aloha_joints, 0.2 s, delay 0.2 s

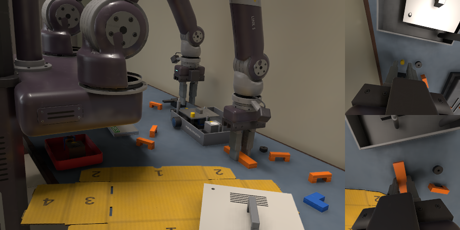R joints 4 21 47 97 0 15 -88, 386 -211 13, 1 0 -100, 99 -10 1, 23. L joints -3 32 33 85 0 30 -93, 467 168 40, -1 0 -100, -100 10 1, 26. Torso joints 582. Base. Camera -164 -791 360, 49 82 -31, 87 -50 6
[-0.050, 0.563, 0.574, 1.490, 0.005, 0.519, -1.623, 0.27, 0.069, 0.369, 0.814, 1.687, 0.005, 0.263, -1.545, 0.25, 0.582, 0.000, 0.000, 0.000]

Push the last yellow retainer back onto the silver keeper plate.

[-0.052, 0.573, 0.580, 1.486, -0.002, 0.500, -1.615, 0.27, 0.069, 0.369, 0.814, 1.686, 0.005, 0.264, -1.544, 0.00, 0.582, 0.000, 0.000, 0.000]
